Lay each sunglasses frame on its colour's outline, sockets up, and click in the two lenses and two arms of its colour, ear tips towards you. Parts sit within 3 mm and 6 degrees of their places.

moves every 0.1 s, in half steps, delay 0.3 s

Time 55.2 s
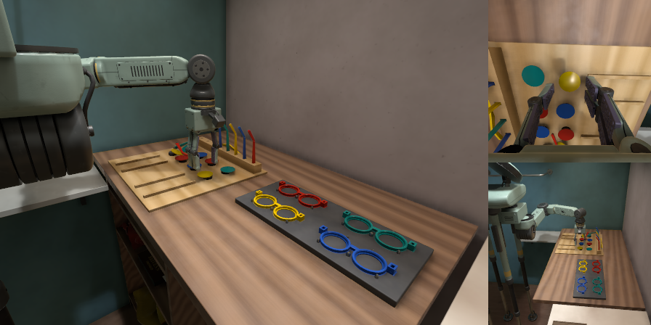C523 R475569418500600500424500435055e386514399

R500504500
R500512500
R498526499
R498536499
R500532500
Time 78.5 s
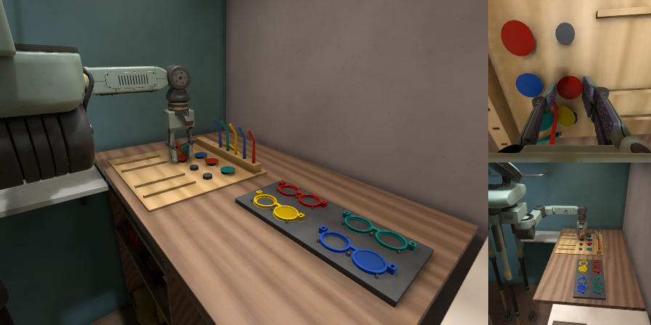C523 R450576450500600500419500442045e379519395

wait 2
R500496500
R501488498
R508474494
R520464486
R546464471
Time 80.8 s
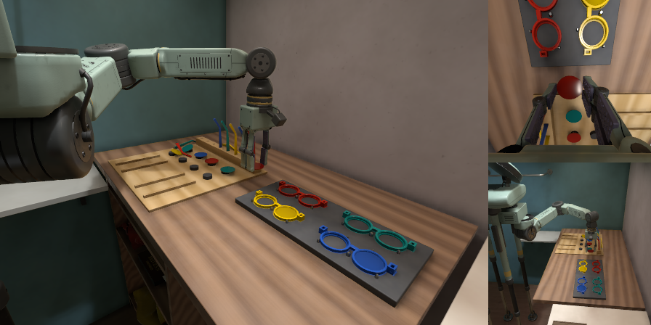C523 R513564406499600501422500438045e421508412

R589500439501498498500
R577512447
R562522458
R538528474
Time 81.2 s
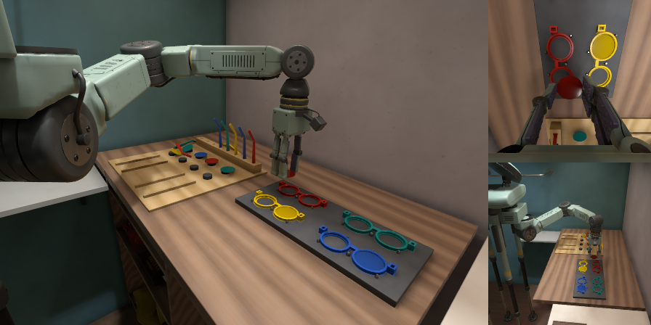C523 R535563391499600500423499436045e447505412

R518530489
R504524498
R501516498
R500508500500498500500
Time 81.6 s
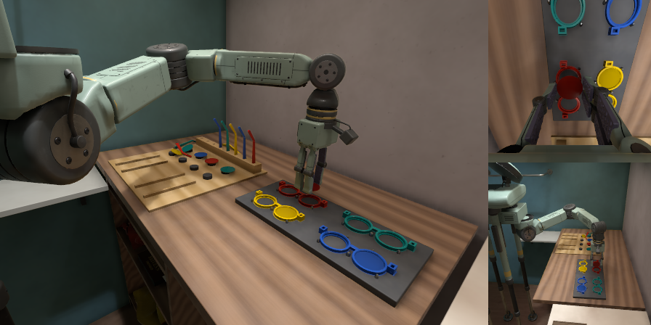C523 R543569384500600500423500436045e457507410

hold
hold
hold
R500502500
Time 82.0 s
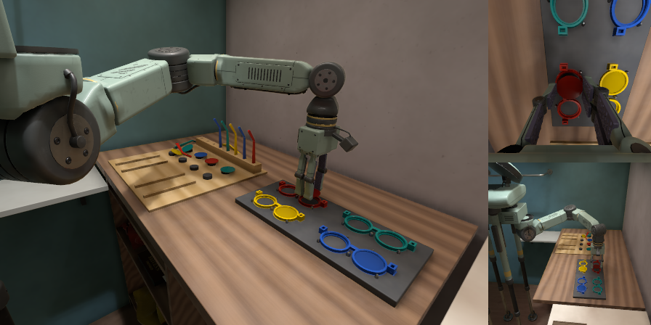C523 R544571384500600500424500435045e457508410

R500506500
R500516500
R500522500
R500518500
R500510500500500500510
R500504500500500500507
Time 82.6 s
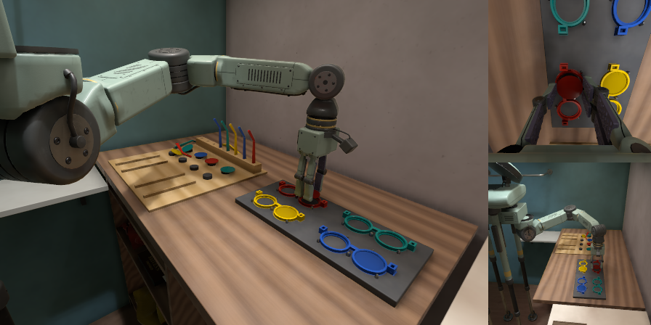C523 R544573384500600500424500435045e457510411

hold
hold
hold
hold
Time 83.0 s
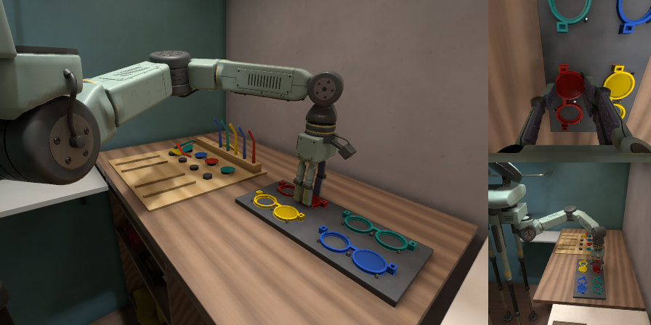C523 R544575384500600500424500435052e458510411

R499500502502500501460
R499500504505500504460
R496498507506500505460
R494498510508500506460
R494498513509500508467
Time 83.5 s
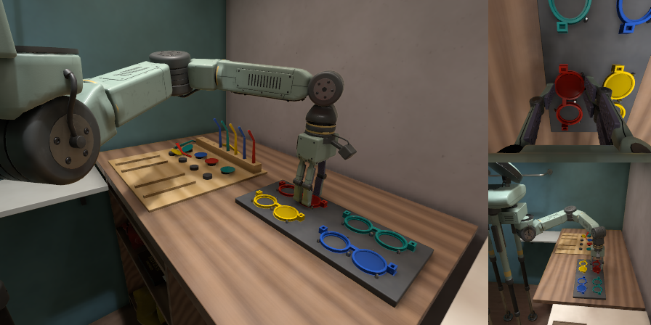C523 R544575385499600501424500435045e458510410

R495498512511500509500
R495498509509500508500
R496498507506500505500
R498498506505500504500
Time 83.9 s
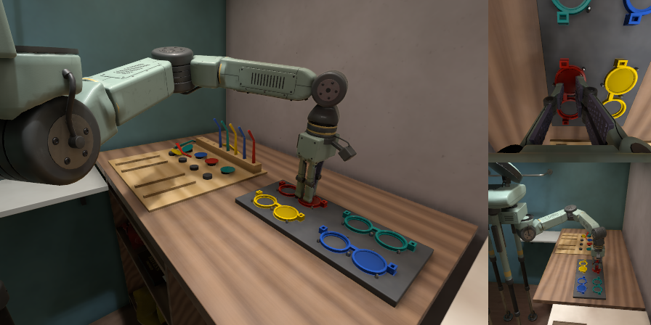C523 R543575387494600507424500435011e461507409

hold
R499506502502500501500
R499512502
R500516500502500501500
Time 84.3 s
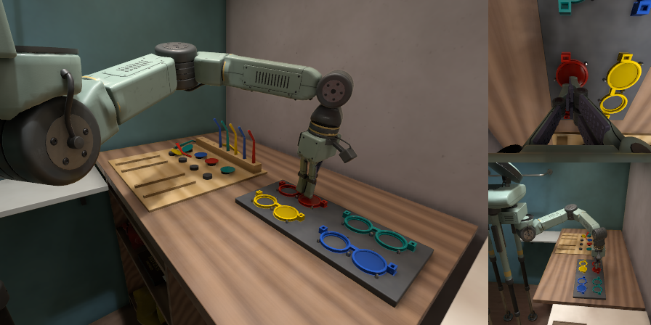C523 R542575388490599511424500435000e462506408

R500516500
R499524502500500503500
R499532502502500504500
R497540503
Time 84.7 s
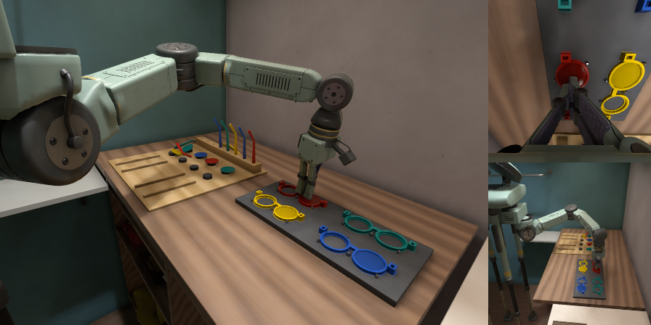C523 R542576388490599512424500435000e463506408

R496546502502500504500
hold
hold
R497542503
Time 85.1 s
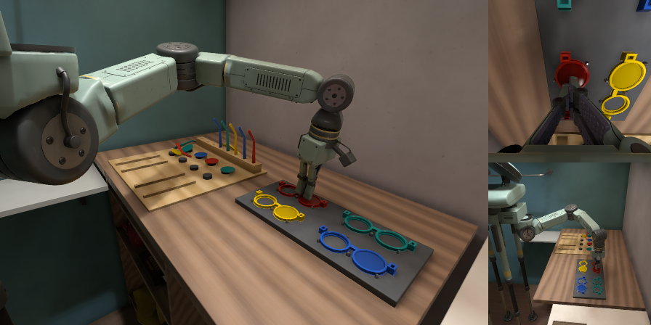C523 R542576388490599513424500435000e463507408

R499534502
R500518500500500503500
R500500500500500500500
R498480499
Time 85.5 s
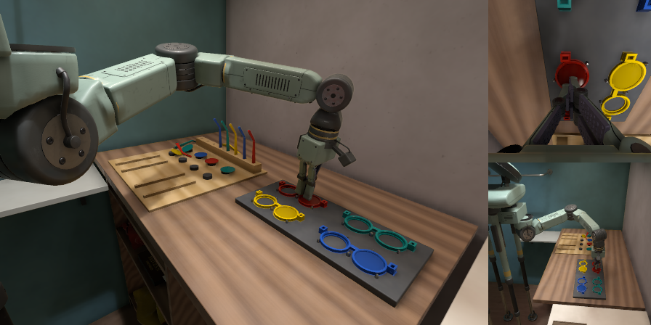C523 R542576388490599512424500435000e463507409

R492462501500500500540
R466456513498500499540
R436460529497500497540
R414472542495502496540
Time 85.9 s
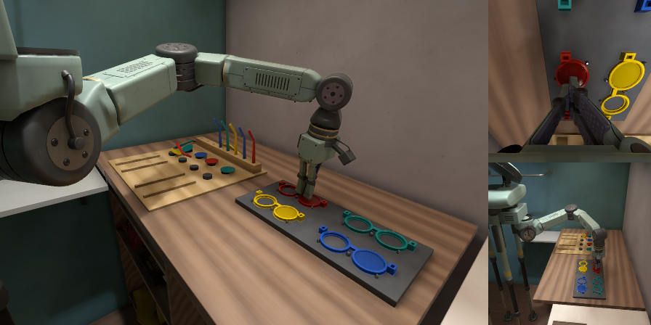C523 R542574388490599512424500435000e461505408

R404482545494502498540e386500514
R399488548494502498538e380510508
R403490549494502498500
R407490554493502496500
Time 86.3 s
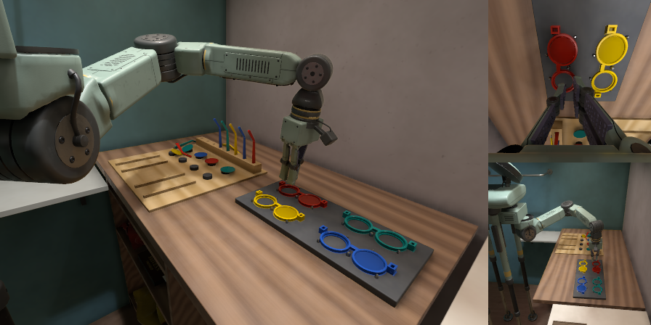C523 R527566395493599509423500436021e441502411

R408490559494502495500
R415490567495502496500
R422490576494502498500
R445496580494502498500
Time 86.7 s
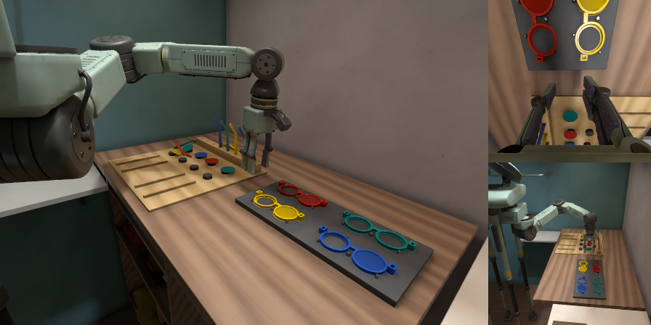C523 R509564405495600505423500437052e422504411

R462508578495502496500
R482524555
R494536526
R501532508
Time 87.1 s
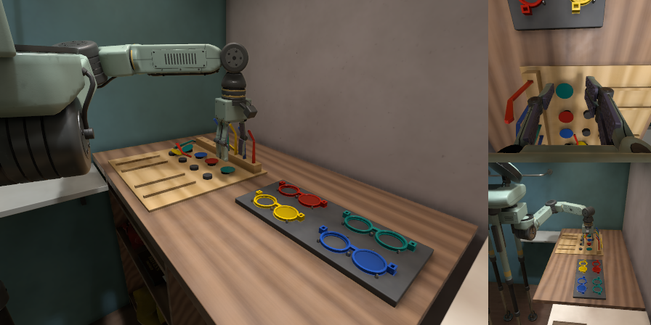C523 R492562422499600501421500438055e403509407

R502520501
hold
R501502498
hold
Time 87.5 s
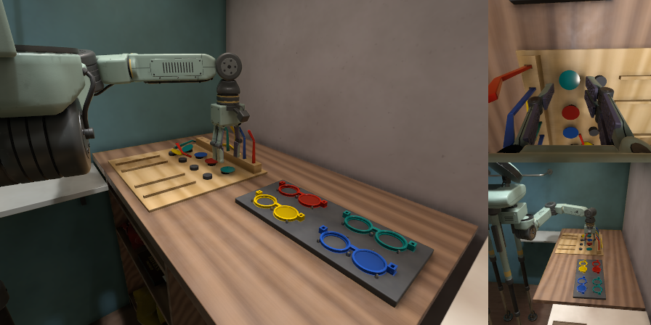C523 R491568428500600500421500439055e403512407

hold
R498506499
R498514499
R498528499
R498538499
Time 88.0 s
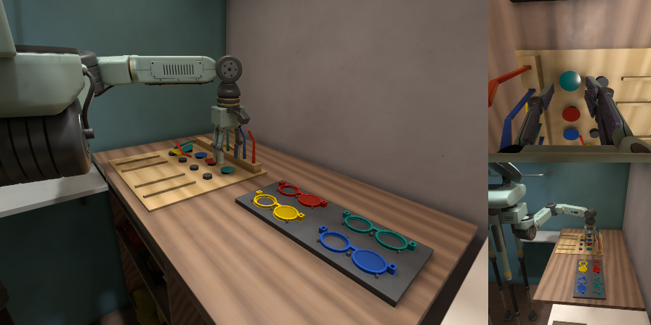C523 R491569428500600500421500439055e403512407

R498532499
R500520497500502500486
R500508500
R502502501500500500500
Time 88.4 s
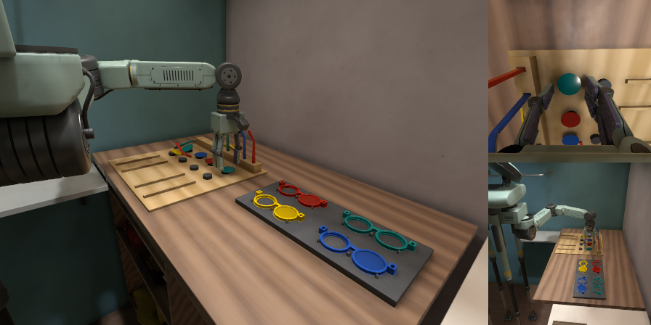C523 R490574428500600500421500438055e402514408

hold
R502500501
hold
R500500500500500500495
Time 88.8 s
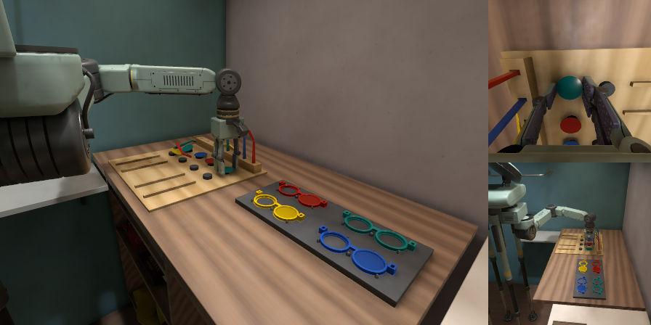C523 R491577427500600500421500439045e402516408

R500498500
R500494500
R501488498
R501472493
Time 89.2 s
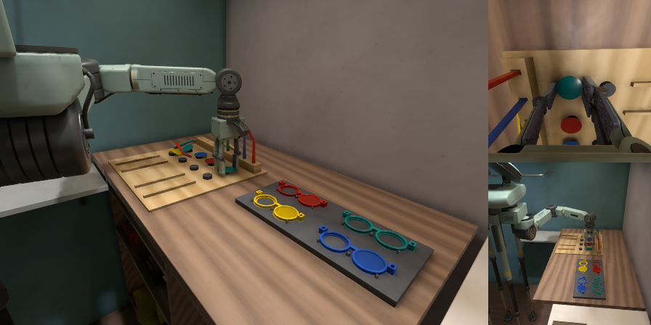C523 R491577428500600500421500439045e402516408

R500458484
R501464472
R504476461
R519490453
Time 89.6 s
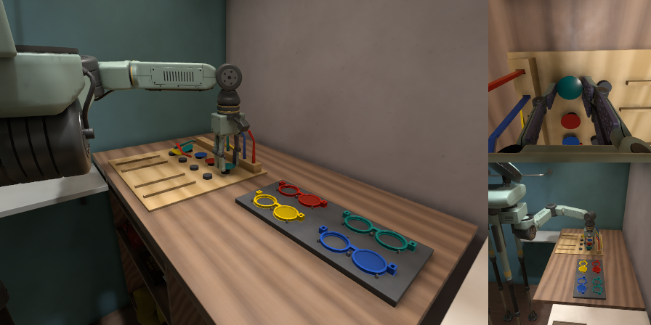C523 R491571426500600500421500439045e402513407

R537494450
R558496441
R571496435498498499500
R582496428
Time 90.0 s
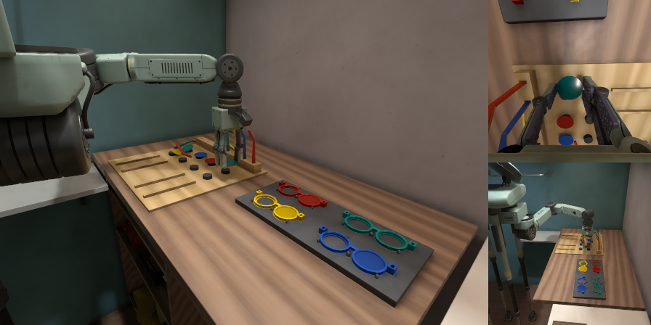C523 R495568417500600500421500439045e405510408

R585494428500498500500
R584494429
R584494429
R584496429
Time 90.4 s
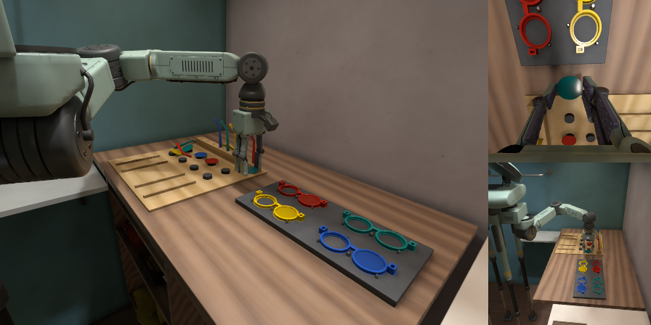C523 R511567402500600500422500438045e422507412

R584496429498498499500
R585494428
R585494428
R586494429
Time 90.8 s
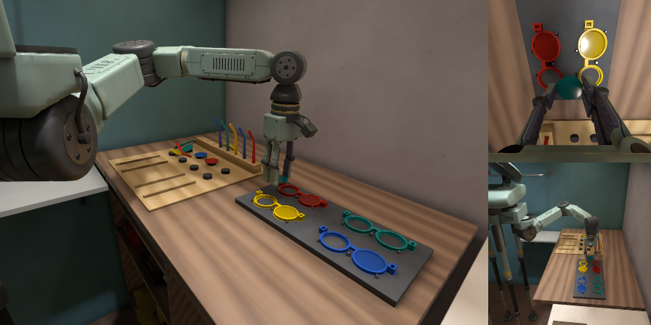C523 R527566388499600500422500438045e437505412

R585494431
R585494428501498498500
R585496428
R585496428
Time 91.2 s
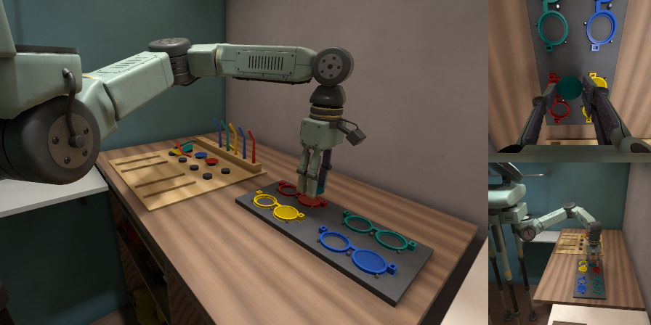C523 R547564371499600500422499437045e464503407

R581500432498498499500
R573510439
R561520450
R540530468
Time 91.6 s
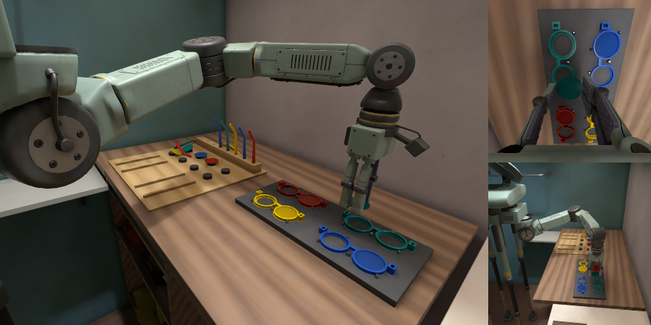C523 R565564356499600500423499436045e485503397

R519532487
R505526497
R500516500
R499508502
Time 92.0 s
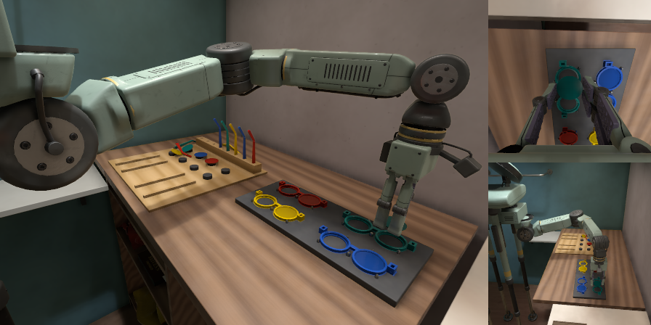C523 R574569348499600500423499436045e495507390

hold
hold
hold
R500502500
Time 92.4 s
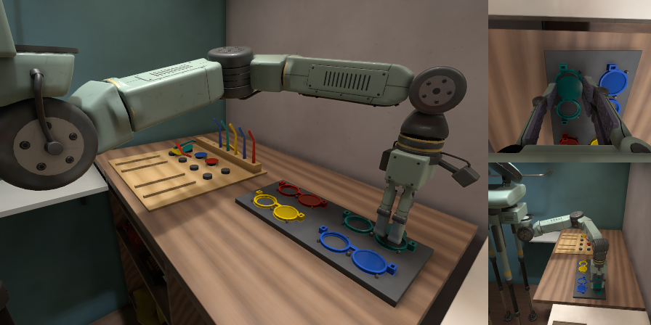C523 R574571348500600500424500436045e495508391

R502506501
R503514500
R503518500
R502516501
R502510501500500500510
R500506500500500500507
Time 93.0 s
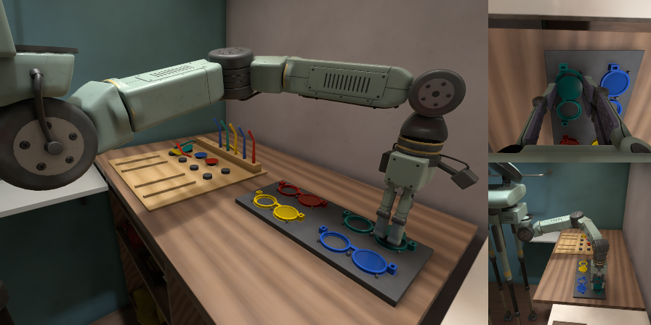C523 R574573348500600500423500436045e495509391

hold
hold
hold
hold
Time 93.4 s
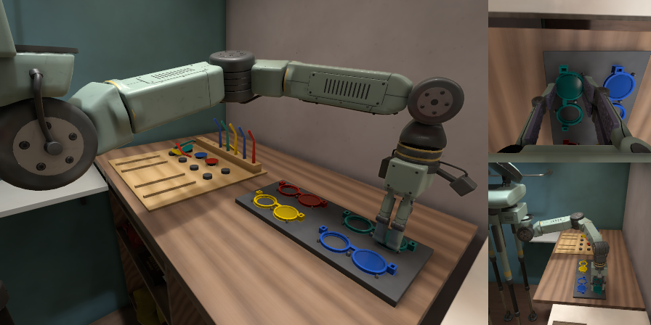C523 R575575348500600500423500436052e495510391

R497498503503500503460
R498498506505500504460
R496498507506500505460
R497498510509500508460
R495498512511500509467
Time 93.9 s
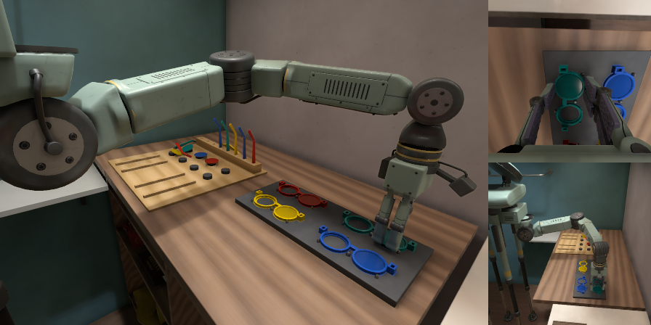C523 R575575348499600500423500436049e495510390

R494498510510500506500
R494498510508500506500
R496498507506500505500
R499500504505500504500
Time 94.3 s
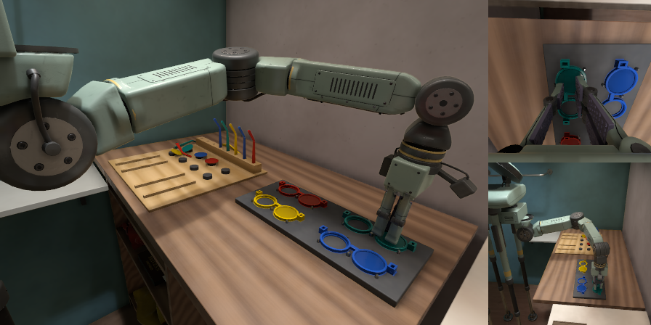C523 R574575351493600507424500436011e498508388

R499500502503500503500
R499504502
R499512502
R499516502502500501500
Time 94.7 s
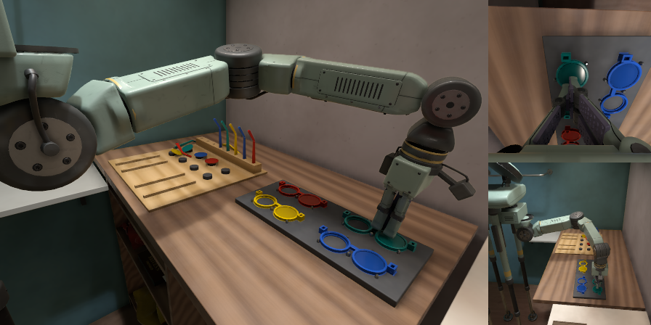C523 R573575352490599511424500436000e499507386

R499518502
R499526502503500503500
R497536503503500505500
R499542504503500505500
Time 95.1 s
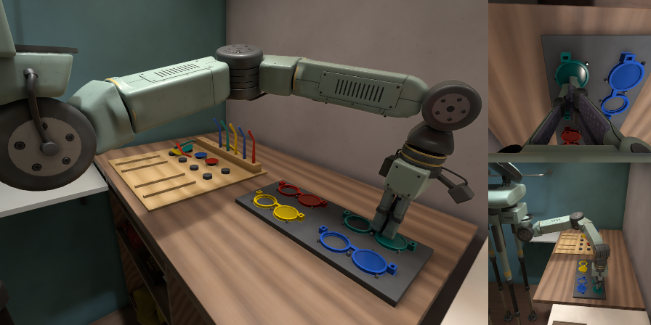C523 R573576352490599512424500436000e499507386

R498548506503500505500
hold
hold
R499544504
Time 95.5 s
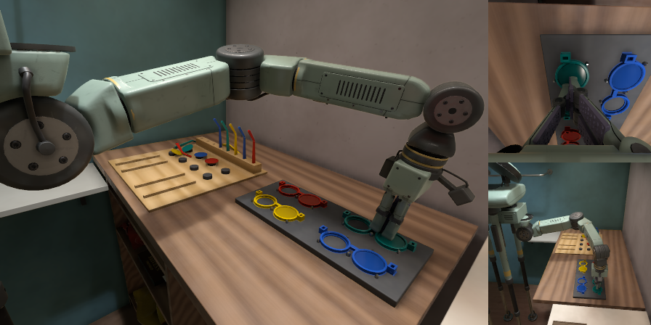C523 R573576352489599513424500436000e500508386

R499536504502500504500
R499520502502500501500
R500502500500500500500
R500484500
R496466502502500501540
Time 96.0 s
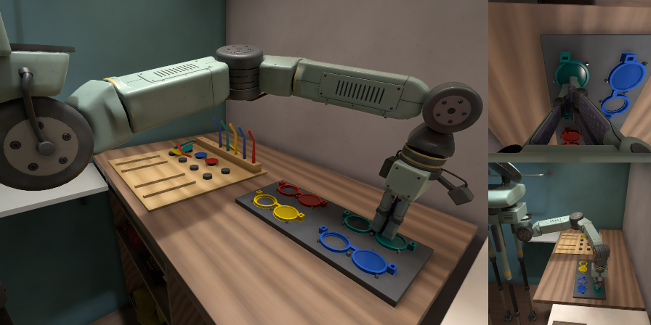C523 R573576352490599512423500436000e499508386

R474458515500500500540
R447462534498500499540
R426474553498500499540
R415484559498502499540e411490561
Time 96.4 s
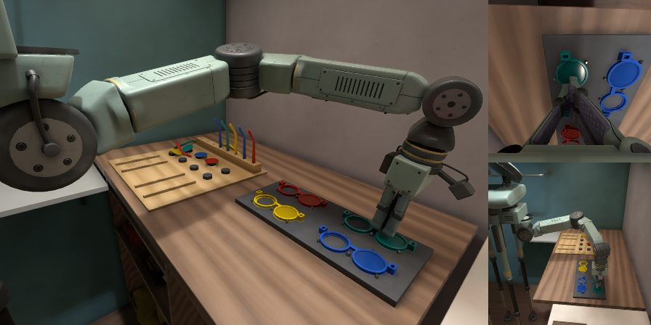C523 R572572352490599512423500436000e496505388

R411492561496502499535
R409494564
R410496563497500500500
R409496561497500500500
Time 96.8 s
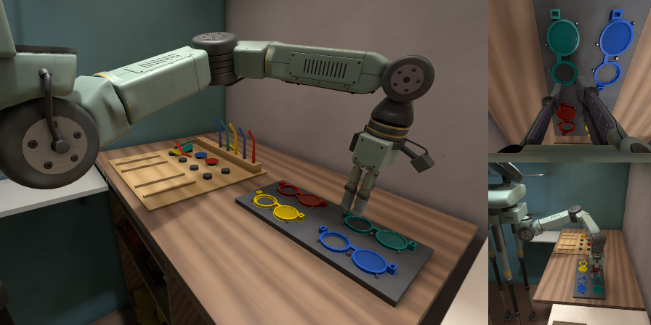C523 R556567364492599511423501436033e478502401

R407494563496500499500
R409494564
R409496564498500499500
R409496564497502497500
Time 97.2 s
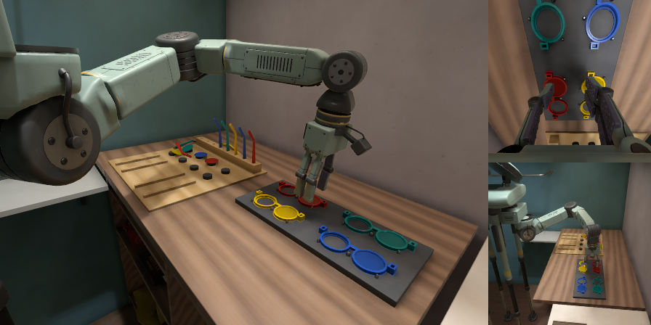C523 R537565377493599508423500437054e455501409

R409494564
R413496562497500500500
R415496567497500500500
R414496571496500499500
